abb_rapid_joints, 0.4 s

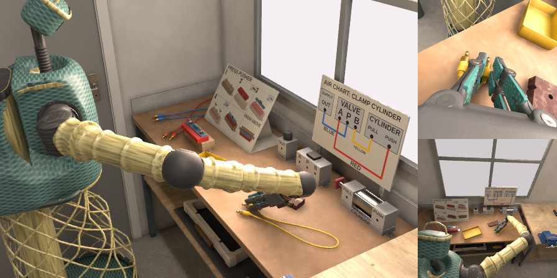R joints 99 53 53 76 149 92 -126, 696 -392 33, -55 58 -60, 73 69 -1, 16. Torso joints 629. Camera 204 -1719 1109, 21 84 -49, 96 -27 -5
MoveAbsJ [98.9,53.4,52.9,76.2,149.4,92.1,-126.2], vmax, fine, tool0;
g_MoveTo 15.7;
Set_torso [628.8];

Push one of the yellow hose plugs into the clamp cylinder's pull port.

MoveAbsJ [99.3,53.5,53.0,76.2,149.5,92.5,-126.0], vmax, fine, tool0;
g_MoveTo 0.0;
